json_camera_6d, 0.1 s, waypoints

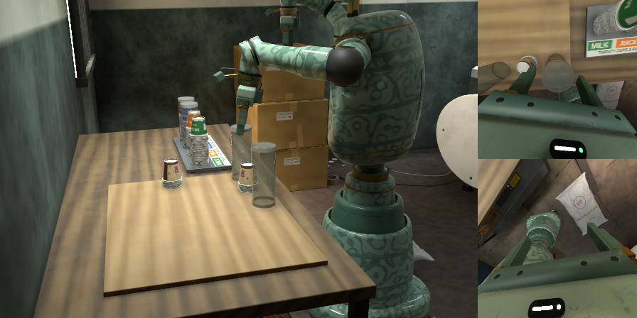R 197 -450 1959, 2 95 31, 26 -31 92, 110. L 7 -93 1390, -16 93 32, 8 -31 95, 79. Base. Camera 519, -2 -95 -31
{"right": {"position": [0.197, -0.450, 1.959], "rotation": [-0.966, -0.064, 0.249, 0.257, -0.309, 0.916], "gripper": 0.110}, "left": {"position": [0.007, -0.093, 1.390], "rotation": [-0.984, -0.175, 0.025, 0.080, -0.315, 0.946], "gripper": 0.079}, "base": [0.000, 0.000, 0.000]}

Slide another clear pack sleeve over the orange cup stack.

{"right": {"position": [0.198, -0.449, 1.959], "rotation": [-0.966, -0.064, 0.249, 0.257, -0.309, 0.916], "gripper": 0.110}, "left": {"position": [0.007, -0.072, 1.397], "rotation": [-0.984, -0.176, 0.024, 0.080, -0.316, 0.945], "gripper": 0.065}, "base": [0.000, 0.000, 0.000]}
